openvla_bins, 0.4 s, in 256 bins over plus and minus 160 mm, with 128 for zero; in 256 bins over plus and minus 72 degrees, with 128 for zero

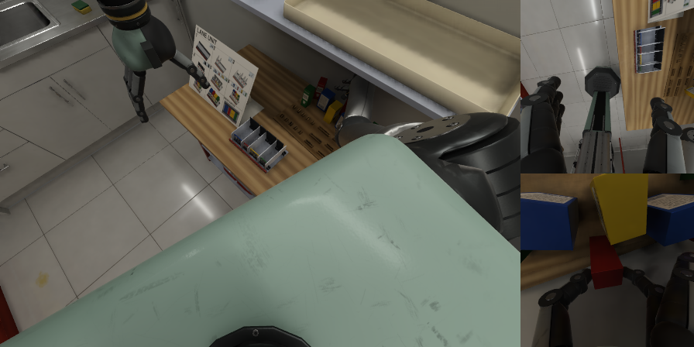R 440 -346 926, 12 14 98, -53 -83 19, 38, tips 0 -30 145, 23 99 132, 0 26 147, -23 102 130. L -191 -171 422, 0 41 91, 86 -47 21, 126, tips 0 76 145, 23 -74 147, 0 -74 147, -23 -74 147. Base. Head -31 66. Camera 820, 0 -40 -91

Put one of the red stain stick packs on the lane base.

128 124 121 129 128 127 42 128 136 125 128 120 134 128 116 123 128 122 133 128 128 128 128 128 128 255 128 128 128 128 128 128 128 128 128 128 128 128 128 128 128 128 128
